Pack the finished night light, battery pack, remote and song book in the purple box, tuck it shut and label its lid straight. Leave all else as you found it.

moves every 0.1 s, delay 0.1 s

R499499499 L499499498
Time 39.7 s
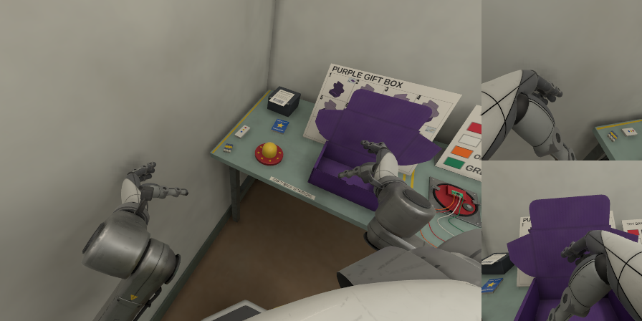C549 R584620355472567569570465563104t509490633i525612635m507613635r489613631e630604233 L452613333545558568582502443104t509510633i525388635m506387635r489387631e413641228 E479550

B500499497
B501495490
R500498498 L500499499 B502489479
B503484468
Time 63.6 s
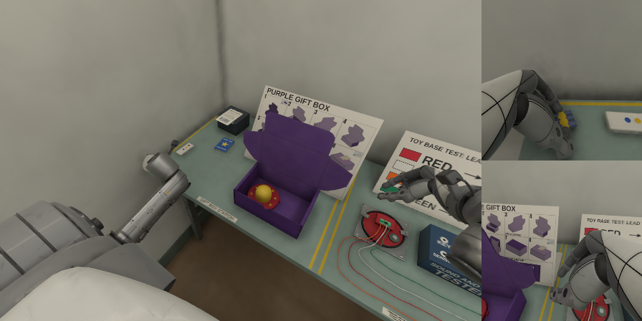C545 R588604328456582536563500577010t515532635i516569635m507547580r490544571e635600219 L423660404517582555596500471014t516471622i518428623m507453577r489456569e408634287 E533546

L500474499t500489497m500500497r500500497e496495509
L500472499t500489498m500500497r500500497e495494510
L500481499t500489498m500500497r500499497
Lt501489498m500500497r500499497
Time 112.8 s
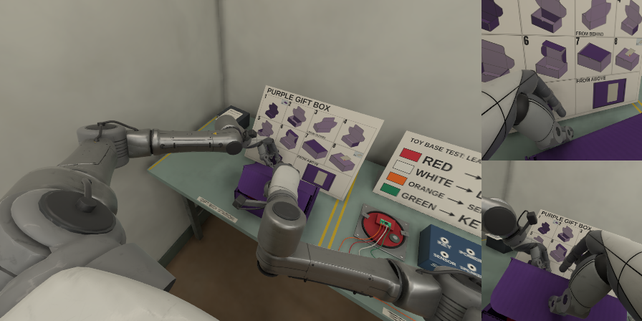C545 R522619348491582557545453576028t514520634i517581636m507547580r489544571e596608269 L532645389548576456442490419009t516467635i516431636m507453580r489456571e416587349 E533546

R501507499516500491500e501502497
R501508499516500491500e500502497 Lt499506500
R500509498516500491500t500501500e499503498
R498511496514500492500 Lt499507501
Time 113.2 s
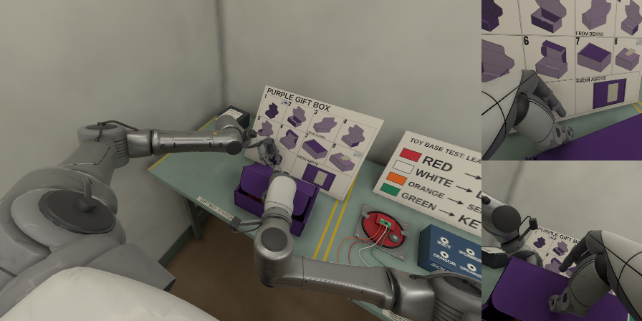C545 R522622348501566575536430561027t514521634i517581636m507547580r489544571e595610267 L532645389548576456442490419009t516467634i516431636m507453580r489456571e416587349 E533546

R498513495512500493500
R497513494509500494500 Lt499507501
R497513494507500496500 Lt499507501
R497512494i500498499
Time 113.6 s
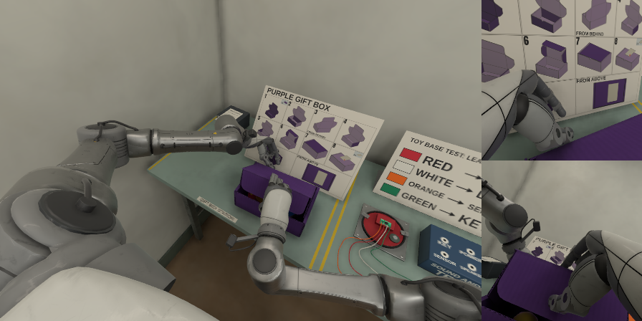C545 R521626346506556583531420552027t514521634i516582636m507547580r489544571e594612266 L532645389548576456442490419010t515468634i516431636m507453580r489456571e416587349 E533546

R498510494499500500500
R498508494493500504500e500502498
R498506495488500507500t500498500i500499500
R498504496485500509500t500497499
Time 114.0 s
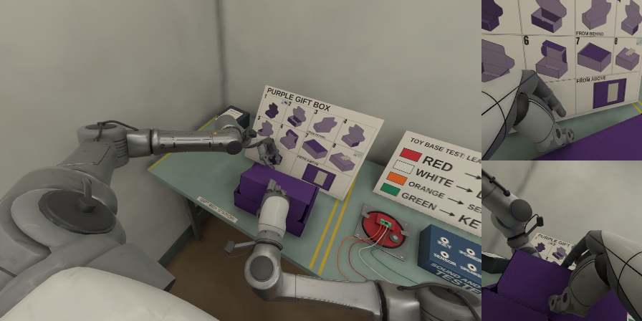C545 R520631343503562578534425557029t514520634i516584635m507547580r489544571e593614264 L532645389548576456442490420012t515470634i516431636m507453580r489456571e416587349 E533546

R498504496484500509500
R498504495484500509500t500499500e501502497 Lt500503500
R498504495484500509500e501501498 Lt500502500
R498506496486500509500e500502497 Lt500501500
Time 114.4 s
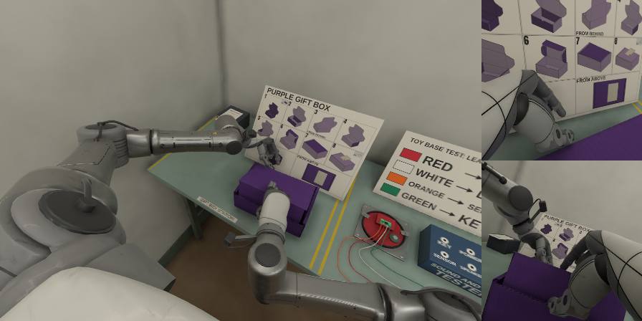C545 R518633342494578563542445572031t513518634i516585635m507547580r489544571e593616262 L532645389548576456441490420013t515471634i516431636m507453580r489456571e416587349 E533546

R498510495487500508500i500496499e499504496
R498514495490500506500
R499516496492500504500t500501500i500498500 Lt500500501
R499514496t501505500i500500501
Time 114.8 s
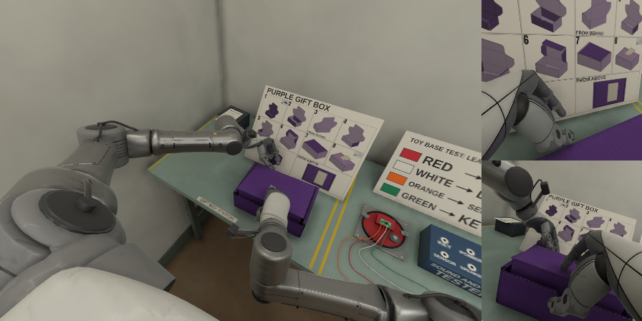C545 R517639340486585550547461579031t513519634i516584635m507547580r489544571e592618260 L532645388548576456442490419013t515471635i516431636m507453580r489456571e416587348 E533546

R499510497t501508500 Lt500499500
R500506499501500500500t502510500 Lt500498500
R500502501503500499500t500501500i500496500 Lt500498499
R496497504505500497500t500506498i501488498m500500499r500500498e496497507
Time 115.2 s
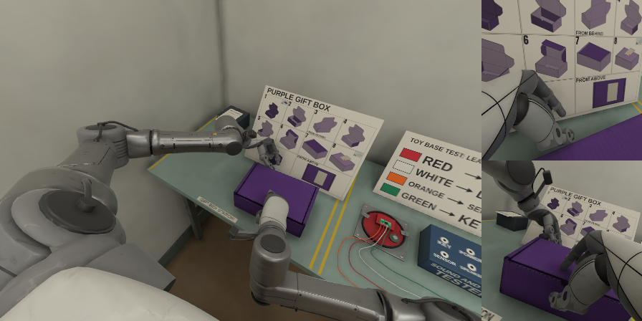C545 R517642340487585551547460579022t515527634i516585636m507547580r489544571e592619259 L532645388548576456442490419011t515469635i516431636m507453580r489456571e416587349 E533546

R490493508506500497500t501513496i502480496m500500496r500500497e490496511
R487493510506500497500t502520495i503477495r500500497e487497512
R488497509506500496500t501516496i502484496m500500497r500500497e487498509
R494500507505500497500t498489503i498509503m500500504r500500503e492498506
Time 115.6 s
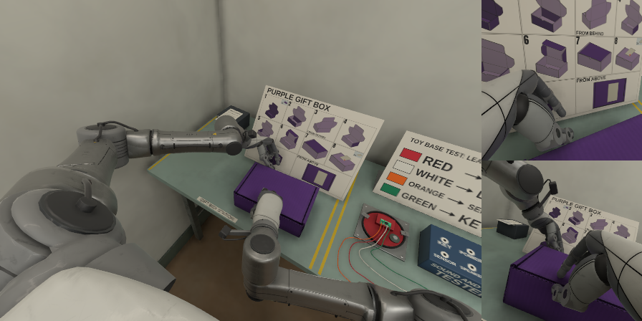C545 R513640344491581557544452576000t517540631i519560631m507547576r489544568e587618263 L532645388548576456442490419009t516467634i516431636m507453580r489456571e416587348 E533546

R499500506504500498500i497511504
R503500505t498493502i498508503
R503499504t500506499i500494499m500500499r500500499
Rt501510498i501492498m500500497r500500497 Lt500503501
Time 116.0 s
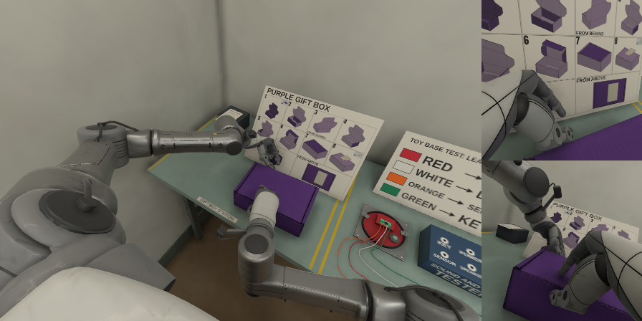C545 R513641346493580560543448574014t515529634i516571635m507547580r489544571e586618264 L532646388548576456442490419009t516467634i516431636m507453580r489456571e416587348 E533546

Rt501510498m500500496
Rt500507499i500499500r500500497
Rt500506499m500500498 Lt499504501
R501498499t500506499r500501498 L499497499
R500495497t500500501i499505502m499499504r500500504 L495485505503500501500
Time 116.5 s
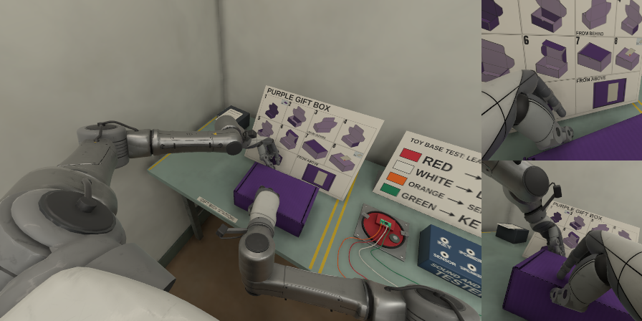C545 R513641346492580560543449574008t515531634i517564634m507547576r489544567e587618264 L532646388548576456442490419009t516467635i516431636m507453580r489456571e416587349 E533546

R498490494m499499504 L489472513506501502500t499504500
R498481494m500500502 L479470522511501502500t500501500
R501475497500500501500m500501502e503493507 L469476527514501502500t500499500
R516475504496501503500e513488506 L463485529516501502500t500498500
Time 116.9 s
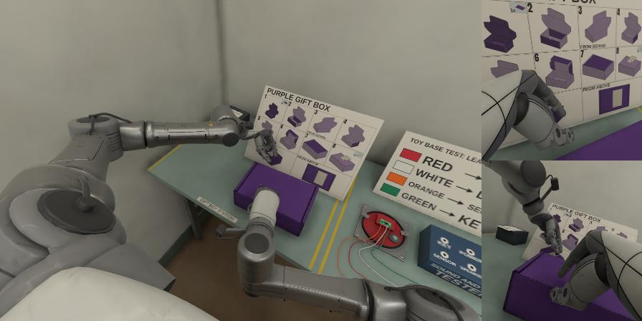C545 R512636345492580560543448574010t515531635i516569636m507546579r489544571e587617265 L526637396546581464441497419013t515471635i516431636m507453580r489456571e410579349 E533546

R532478509492502505500e524486501 L462491530516500503500
R545484512491502507500e533486494 L465498529517499502500
R550490513492501508500e538486489 L466504528518498502500
R552494514493499509500t500500499e540485484 L467507525518497501500
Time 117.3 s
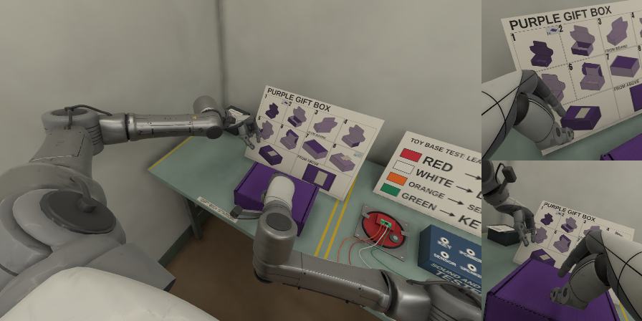C545 R523629348488584553548458577011t515531635i516569636m507547580r489544571e596612264 L512634408543588481441512420011t515469635i516431636m507453580r489456571e405575346 E533546

R552496514494498510500e541485480 L466507524518496501500
R553498513495497511500e540485476 L467503523518495500500
R552499511497497511500e538485474 L468499523519495499500
R547499509499497510500e532486476 L469495523519495499500
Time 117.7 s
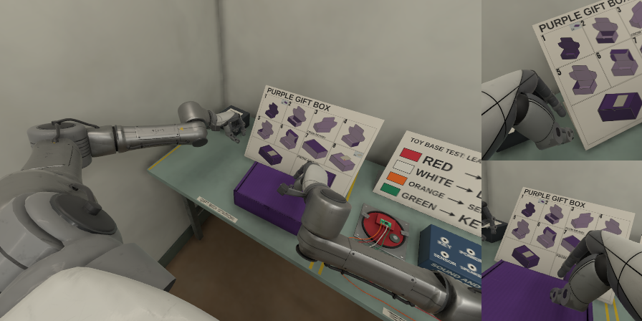C545 R544627354475586544551473582010t515531634i516569636m507547580r489544571e612606256 L498636420542591506444531423011t515469635i516431636m507453580r489456571e398582339 E533546

R538498507500497508500e524488481 L470494523519494498500
R522498504 L470494523519494498500
R509498501 L470495522519494497500
R501499499501500500500 L471495522519494497500
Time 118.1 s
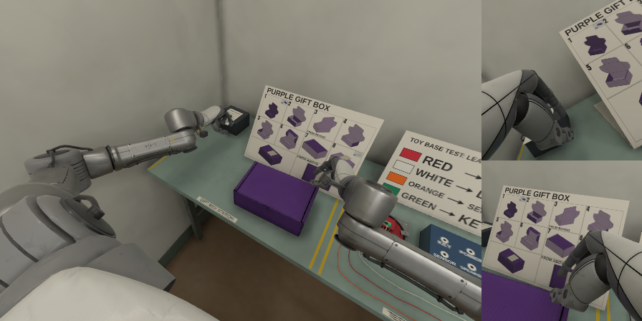C545 R558627358464583542550480584011t515531634i516569636m507547580r489544571e622601249 L484633432542584535451554432011t515469635i516431636m507453580r489456571e396598328 E533546

L473496521519494496500
L477496519519494496500
L481498514517495496500
L489499507511496497500
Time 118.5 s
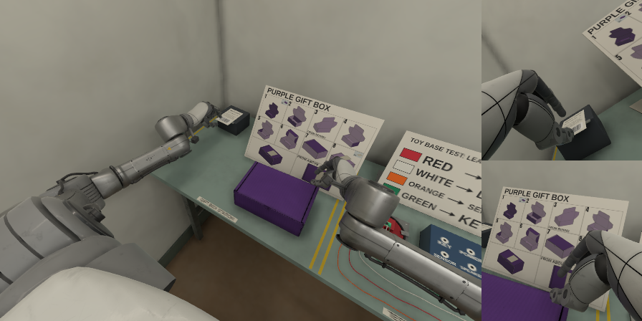C545 R559627358464583542550479584011t515531634i516569636m507547580r489544571e623601248 L475631441543571556458570443011t515469635i516431636m507453580r489456571e401610322 E533546

L496500502
hold
L501499499501500500500
hold
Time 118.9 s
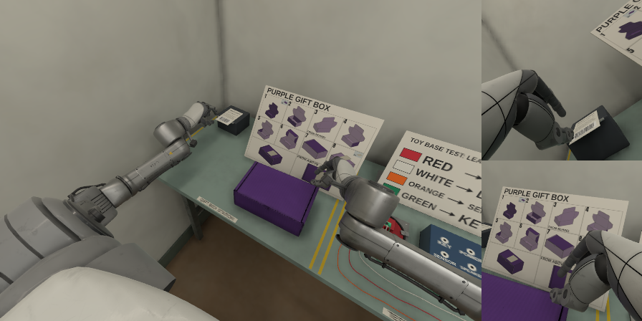C545 R559627358464583542550479584011t515531634i516569636m507547580r489544571e622601248 L471631444542564564461576449011t515469635i516431636m507453580r489456571e405616319 E533546

hold
hold
L500498498
hold
R499499498
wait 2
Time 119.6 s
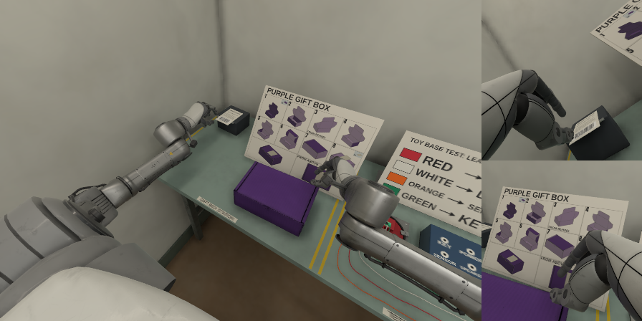C545 R559627358464583542550479584011t515531634i516569636m507547580r489544571e622602248 L471631444542564564461577449011t515469635i516431636m507453580r489456571e406616319 E533546

hold
L503509502502500499500
L505519505504500497500
L507524506504500496500
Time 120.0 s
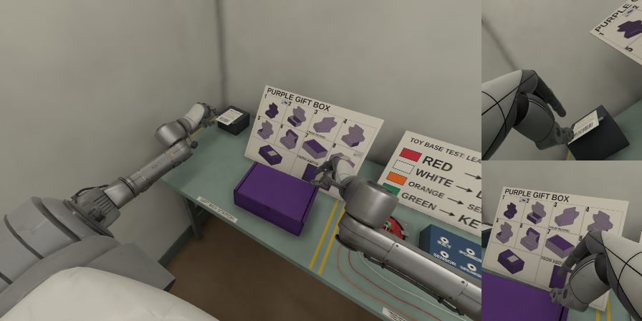C545 R559627358464583542550479584011t515531634i516569636m507547580r489544571e622602249 L472633445543563565462578450011t515469635i516431636m507453580r489456571e407617320 E533546

L508521506504500497500
L509517508503500498500
L510512510502500499500
L510506512
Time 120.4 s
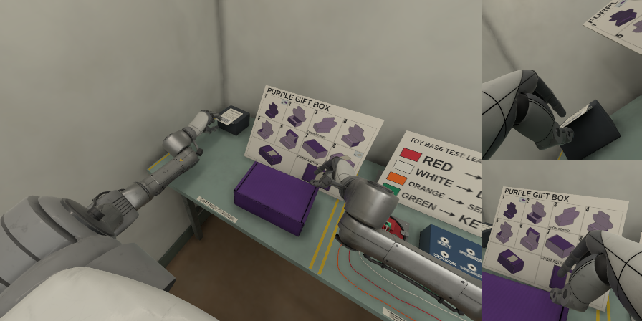C545 R558627358464583542550479584011t515531634i516569636m507547580r489544571e622602248 L476642449546557568465582455011t515469635i516431636m507453580r489456571e418622322 E533546

L510502512t500496500i500503500
L508499509t501493500i500506500
L505498505i501506500
L503497502t501493500i501506500
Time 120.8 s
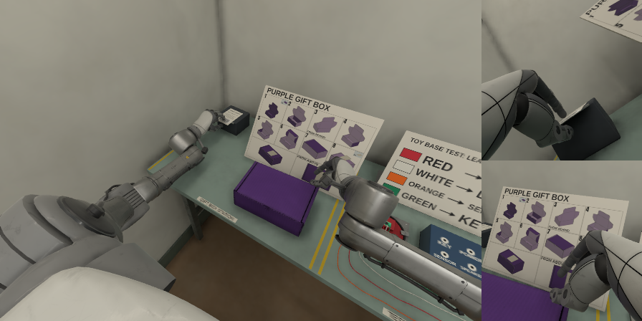C545 R558627358464583542550479584011t515531634i516569636m507547580r489544571e622602248 L479643453546557568465582455003t516463635i517435636m507453580r489456571e423620327 E533546

Lt501494500i501506500
Lt501494500i501506500
Lt501494499i501507499
Lt501495498i501505498
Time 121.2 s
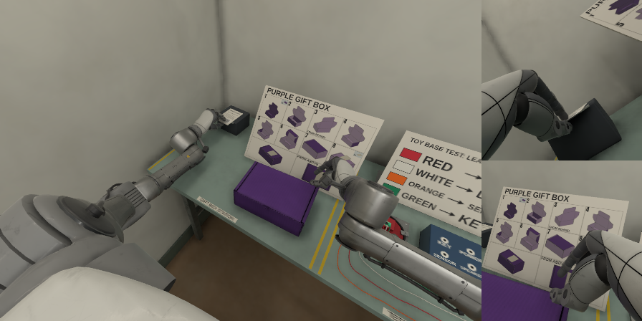C545 R558627358464583542550479584011t515531634i516569636m507547580r489544571e622602248 L479643454546557568465582455000t517459635i518440637m507453580r489456571e423620327 E533546

Lt501491496i501509496m500500498r500500498
Lt501488495i502513494m500500496r500500497
L500499498t501489496i502513495r500500497
L499495497t500491497m500500497r500500497
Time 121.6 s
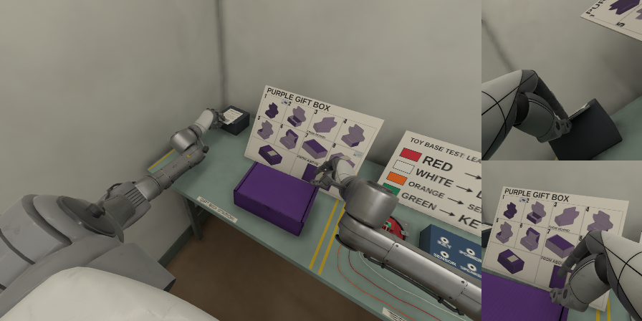C545 R558627358464583542550479584011t515531634i516569636m507547580r489544571e622602248 L479643454546557568465582455000t518456634i517440636m507453576r489456568e423620327 E533546

L498490495t500492498m500500497r500500497
L496482492t500492498m500500497r500500497
L493473489t500492497m500500497r500499497
L490462486t500491497m500500497r500499497
